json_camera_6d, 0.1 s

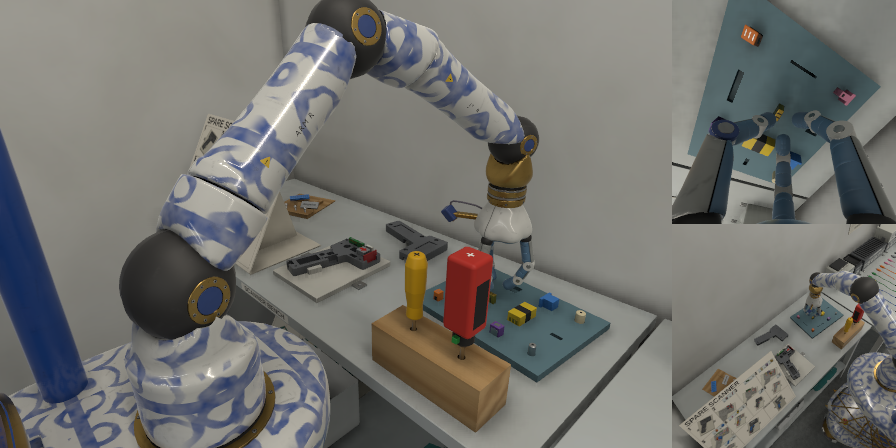R 284 98 829, 4 91 42, 82 -27 51, 23, tips 0 -19 147, 17 10 147, -17 9 147. Base. Camera 1303, -5 -91 -42
{"arm": {"position": [0.284, 0.098, 0.829], "rotation": [-0.578, -0.323, 0.750, 0.815, -0.274, 0.510], "gripper": 0.023, "thumb": [0.000, -0.019, 0.147], "index": [0.017, 0.010, 0.147], "middle": [-0.017, 0.009, 0.147]}, "base": [0.000, 0.000, 0.000]}

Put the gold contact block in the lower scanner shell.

{"arm": {"position": [0.284, 0.099, 0.830], "rotation": [-0.578, -0.321, 0.750, 0.815, -0.276, 0.510], "gripper": 0.023, "thumb": [0.000, -0.019, 0.147], "index": [0.017, 0.010, 0.147], "middle": [-0.017, 0.009, 0.147]}, "base": [0.000, 0.000, 0.000]}
